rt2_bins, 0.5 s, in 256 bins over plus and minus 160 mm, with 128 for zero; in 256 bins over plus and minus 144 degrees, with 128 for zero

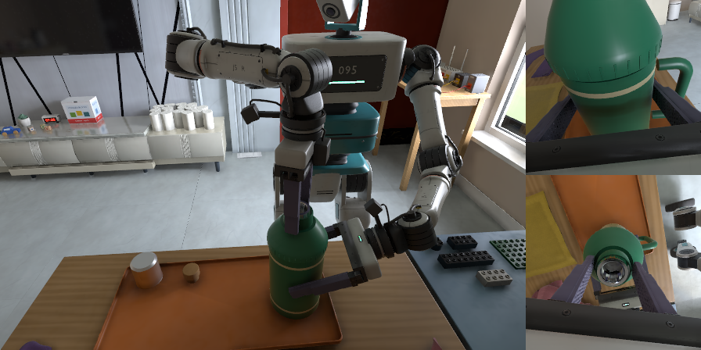R 527 -173 251, 0 0 -100, -92 39 0, 65. L 527 -178 107, -2 -93 -37, -100 2 0, 113. Base. Camera 958 -239 608, -85 0 -53, 2 100 -3

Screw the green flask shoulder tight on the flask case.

0 128 128 128 128 128 184 126 128 128 128 128 128 128 41 128 128 128
